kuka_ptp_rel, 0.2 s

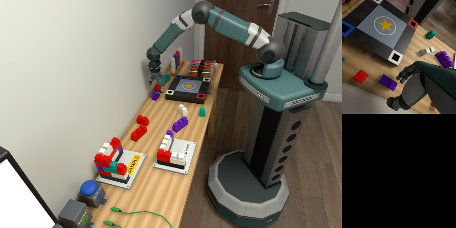R joints 43 59 77 44 -170, 498 -430 91, 37 -48 -80, -49 63 -60, 52, tips 15 14 124, 21 80 125, 4 81 125. Torso joints 707. Base. Camera 765 744 845, -23 -74 -63, -94 34 -6

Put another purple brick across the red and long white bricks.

PTP_REL {A1 0.02, A2 0.17, A3 -0.18, A4 0.00, A5 -0.02}
GRIP(51.9)
